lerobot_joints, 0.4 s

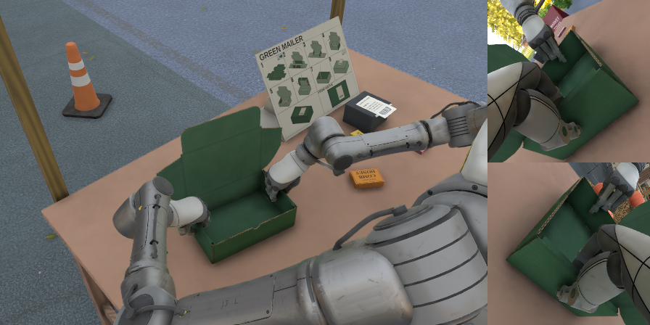R joints 28 37 -57 105 41 -47 -20, 571 -88 47, 26 -4 -96, 23 97 2, 0, tips 16 38 134, 18 58 134, 7 49 66, -11 47 61. L joints 39 40 -48 79 104 -56 -89, 628 146 53, 20 -28 -94, 23 95 -23, 0, tips 16 -37 134, 18 -57 134, 7 -51 68, -11 -47 60. Torso joints 841. Base. Camera 24 559 938, 54 -51 -67, -69 -73 0
{"right_j1.pos": 28.2, "right_j2.pos": 37.3, "right_j3.pos": -56.6, "right_j4.pos": 104.9, "right_j5.pos": 41.0, "right_j6.pos": -47.1, "right_j7.pos": -19.8, "right_grip.pos": 0, "right_thumb_x.pos": 16.5, "right_thumb_y.pos": 37.9, "right_thumb_z.pos": 134.0, "right_index_x.pos": 17.8, "right_index_y.pos": 58.1, "right_index_z.pos": 134.2, "right_middle_x.pos": 7.3, "right_middle_y.pos": 49.4, "right_middle_z.pos": 65.9, "right_ring_x.pos": -10.7, "right_ring_y.pos": 46.7, "right_ring_z.pos": 60.5, "left_j1.pos": 38.7, "left_j2.pos": 39.6, "left_j3.pos": -47.7, "left_j4.pos": 79.0, "left_j5.pos": 104.1, "left_j6.pos": -56.1, "left_j7.pos": -89.1, "left_grip.pos": 0, "left_thumb_x.pos": 16.4, "left_thumb_y.pos": -37.4, "left_thumb_z.pos": 133.9, "left_index_x.pos": 18.3, "left_index_y.pos": -57.0, "left_index_z.pos": 133.8, "left_middle_x.pos": 7.2, "left_middle_y.pos": -51.2, "left_middle_z.pos": 67.8, "left_ring_x.pos": -10.8, "left_ring_y.pos": -46.8, "left_ring_z.pos": 60.3, "t1.pos": 840.7, "forward.pos": 0.0, "left.pos": 0.0, "turn_left.pos": 0.0}

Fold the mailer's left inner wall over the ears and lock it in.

{"right_j1.pos": 28.0, "right_j2.pos": 37.2, "right_j3.pos": -56.8, "right_j4.pos": 104.0, "right_j5.pos": 41.4, "right_j6.pos": -46.2, "right_j7.pos": -20.5, "right_grip.pos": 0, "right_thumb_x.pos": 16.5, "right_thumb_y.pos": 53.8, "right_thumb_z.pos": 128.9, "right_index_x.pos": 20.4, "right_index_y.pos": 45.0, "right_index_z.pos": 129.1, "right_middle_x.pos": 7.3, "right_middle_y.pos": 48.4, "right_middle_z.pos": 68.1, "right_ring_x.pos": -10.7, "right_ring_y.pos": 46.5, "right_ring_z.pos": 61.2, "left_j1.pos": 37.0, "left_j2.pos": 34.7, "left_j3.pos": -37.7, "left_j4.pos": 64.3, "left_j5.pos": 118.1, "left_j6.pos": -67.3, "left_j7.pos": -104.2, "left_grip.pos": 0, "left_thumb_x.pos": 20.5, "left_thumb_y.pos": -68.7, "left_thumb_z.pos": 119.8, "left_index_x.pos": 22.6, "left_index_y.pos": -34.0, "left_index_z.pos": 121.6, "left_middle_x.pos": 7.3, "left_middle_y.pos": -48.2, "left_middle_z.pos": 68.6, "left_ring_x.pos": -10.7, "left_ring_y.pos": -46.8, "left_ring_z.pos": 60.7, "t1.pos": 840.4, "forward.pos": 0.0, "left.pos": 0.1, "turn_left.pos": 0.0}
